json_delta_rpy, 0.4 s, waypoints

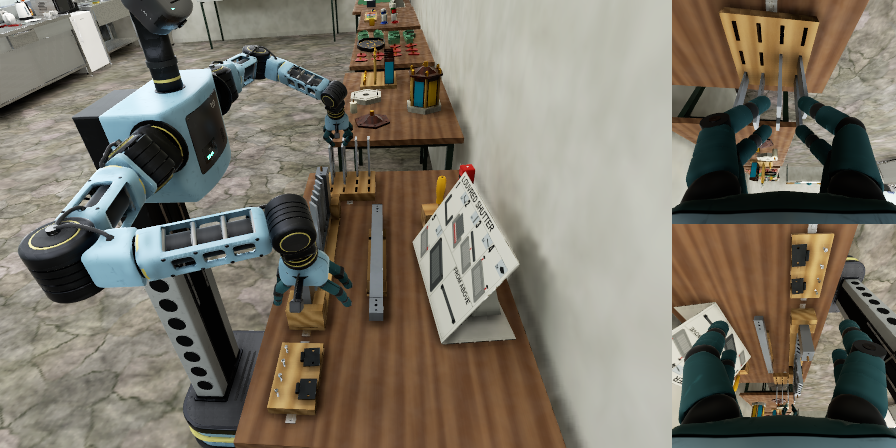R 398 -363 341, 0 31 -95, -100 1 0, 112, tips 19 -66 131, 19 66 131, -19 66 131, -19 -66 131. L 376 496 258, -3 44 -90, -100 -6 0, 28, tips 18 22 131, 19 -22 131, -19 -22 131, -19 22 131. Base. Camera 528 -900 892, -11 80 -59, 99 8 -8

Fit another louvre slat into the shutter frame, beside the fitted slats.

{"right": {"position": {"x": 0.3, "y": 0.1, "z": -0.1}}, "left": {"position": {"x": 6.0, "y": 62.8, "z": -35.7}, "rotation": {"roll": 0.4, "pitch": -0.3, "yaw": -4.1}, "index": {"index_x": 0.0, "index_y": -0.1, "index_z": -0.5}, "middle": {"middle_x": 0.0, "middle_y": 0.2, "middle_z": 0.0}, "ring": {"ring_x": 0.0, "ring_y": 0.3, "ring_z": 0.1}}, "base": {"forward": -0.1, "left": 0.0, "turn_left": 0.0}}
